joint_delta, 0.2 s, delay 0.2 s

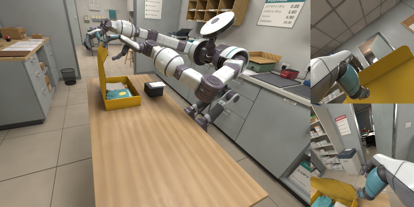R joints -41 139 85 49 131 -55 14, 1020 -307 285, 0 71 -71, 100 0 1, 49, tips 21 23 153, 30 93 154, 6 93 154. L joints 118 31 -70 102 -2 -69 74, 952 29 325, 85 1 -53, -53 -1 -85, 68, tips 21 -14 153, 30 -103 155, 6 -102 154. Torso joints 293. Base. Camera 1072 952 525, -37 -77 -52, -92 39 7

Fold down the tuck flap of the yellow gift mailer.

R500500500500500500500499t500500500i500500500 L503501502498512500493502t501500500i500500500m500498500 B500500500
